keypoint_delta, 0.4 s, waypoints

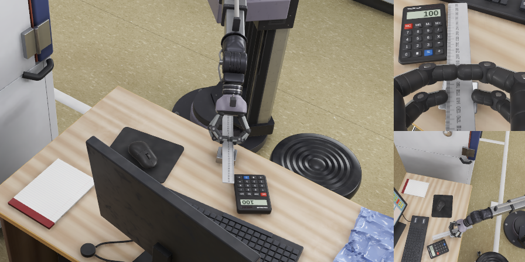R 204 1362 1351, -2 68 -73, -100 0 3, 0, tips 18 -7 124, 18 5 124, -18 21 132, -18 -22 131. Camera 1437, 6 70 72, 100 -8 0

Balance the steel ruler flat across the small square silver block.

R500507500t500497503i500501501m500484492r500516492
